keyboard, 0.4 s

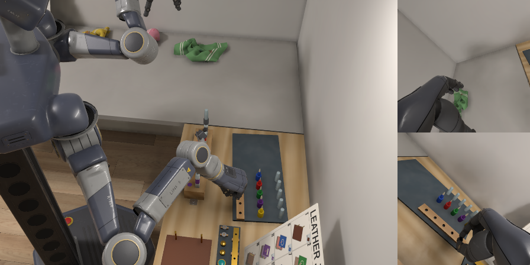R 100 956 670, 0 100 0, 100 0 8, 0, tips 15 36 124, 17 58 125, 7 45 63, -10 42 56, -22 41 51. L -125 660 1224, 0 100 0, -91 0 -40, 96, tips 15 12 123, 21 -106 124, 4 -106 125, -13 -107 122, -28 -104 102. Base. Camera 1041, 0 72 69, 100 0 0

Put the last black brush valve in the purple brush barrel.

R> a62 r41 w40 q13 x1
